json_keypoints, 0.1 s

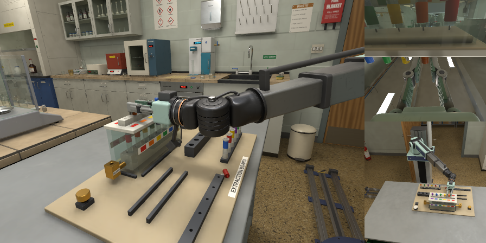R 813 478 1062, 100 -8 0, 8 100 1, 20. Base. Camera 457 888 1193, 44 -84 -32, -89 -45 -3
{"arm": {"points": [693.7, 486.8, 1062.2, 811.8, 457.8, 1062.0, 814.8, 497.6, 1062.3]}, "base": [0.0, 0.0, 0.000]}

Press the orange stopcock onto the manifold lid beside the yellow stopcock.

{"arm": {"points": [679.7, 486.9, 1074.6, 797.8, 457.9, 1073.6, 800.8, 497.7, 1073.9]}, "base": [0.0, -0.2, 0.000]}
